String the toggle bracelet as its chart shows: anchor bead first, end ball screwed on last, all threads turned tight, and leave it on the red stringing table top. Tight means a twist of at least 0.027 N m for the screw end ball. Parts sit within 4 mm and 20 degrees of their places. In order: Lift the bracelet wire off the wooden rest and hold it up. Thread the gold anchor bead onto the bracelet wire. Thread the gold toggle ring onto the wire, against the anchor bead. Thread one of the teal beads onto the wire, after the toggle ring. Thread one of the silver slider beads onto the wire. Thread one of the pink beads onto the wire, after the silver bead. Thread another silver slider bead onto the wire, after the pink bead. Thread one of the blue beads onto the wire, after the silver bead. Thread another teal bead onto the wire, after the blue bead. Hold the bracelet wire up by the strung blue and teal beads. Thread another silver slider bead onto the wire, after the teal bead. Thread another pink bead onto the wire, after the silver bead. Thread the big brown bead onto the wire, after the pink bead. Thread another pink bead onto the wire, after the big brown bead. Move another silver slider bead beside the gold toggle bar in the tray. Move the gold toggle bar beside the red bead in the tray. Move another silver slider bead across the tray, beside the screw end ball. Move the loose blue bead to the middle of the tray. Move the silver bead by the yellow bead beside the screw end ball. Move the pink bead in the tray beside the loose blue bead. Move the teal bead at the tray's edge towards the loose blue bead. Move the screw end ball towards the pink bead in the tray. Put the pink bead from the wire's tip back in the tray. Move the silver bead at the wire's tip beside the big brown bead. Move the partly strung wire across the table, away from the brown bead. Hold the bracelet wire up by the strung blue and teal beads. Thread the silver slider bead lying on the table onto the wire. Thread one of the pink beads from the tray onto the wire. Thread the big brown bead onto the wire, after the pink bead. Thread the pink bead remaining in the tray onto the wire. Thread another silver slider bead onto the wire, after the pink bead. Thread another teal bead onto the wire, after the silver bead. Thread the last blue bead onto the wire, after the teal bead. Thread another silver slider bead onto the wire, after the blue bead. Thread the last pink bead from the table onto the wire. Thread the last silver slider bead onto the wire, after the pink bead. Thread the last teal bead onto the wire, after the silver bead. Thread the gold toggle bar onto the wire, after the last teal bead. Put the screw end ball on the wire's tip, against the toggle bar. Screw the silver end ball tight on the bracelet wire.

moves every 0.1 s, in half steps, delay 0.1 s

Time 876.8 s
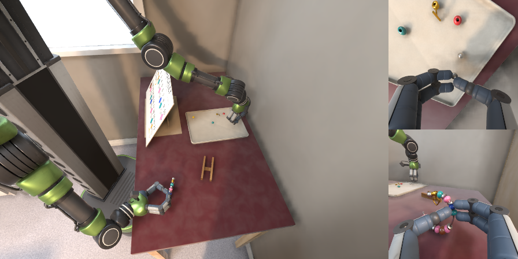C550 R481669311596496529528481406004t500489629i512509630m488510631e393596306 L558675411498600498584503554000t500509629i512490631m488494629e466583413

hold
hold
hold
hold
hold
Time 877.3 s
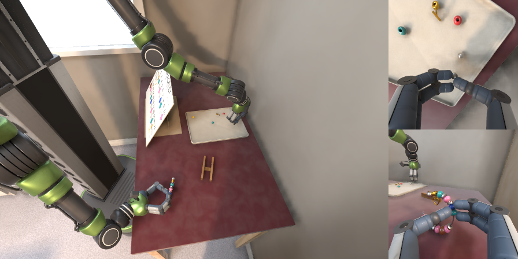C550 R481669311596496529528481406004t500489629i512509630m488510630e393596306 L558675411498600498584503554000t500509629i512490631m488494629e466583413

hold
hold
hold
hold
hold
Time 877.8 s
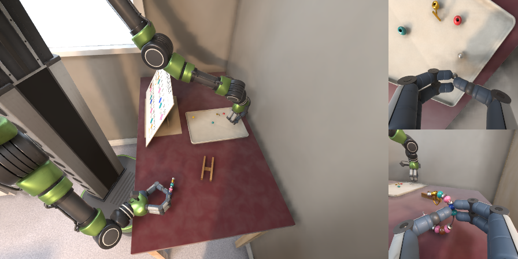C550 R481669311596496529528481406004t500489629i512509630m488510630e393596306 L558675411498600498584503554000t500509629i512490631m488494629e466583413

hold
hold
hold
hold
hold
